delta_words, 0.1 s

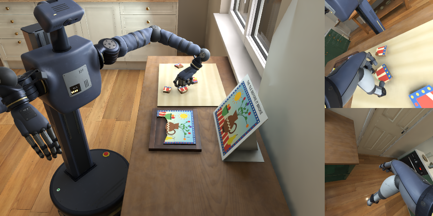R -363 578 581, 0 100 0, 77 0 -64, 96, tips 15 -12 123, 21 106 124, 4 106 125, -13 107 122, -28 104 102. L 118 854 1323, 0 100 0, 95 0 32, 35, tips 15 -12 111, 15 -81 112, 6 -44 74, -10 -40 66, -21 -39 59. Base. Camera 891, -1 61 79, 100 1 0

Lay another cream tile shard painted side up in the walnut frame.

R right 0 L right 1 down 10 away 1 tipaway 0 open 1t500500500m500500500r500500500l501500500
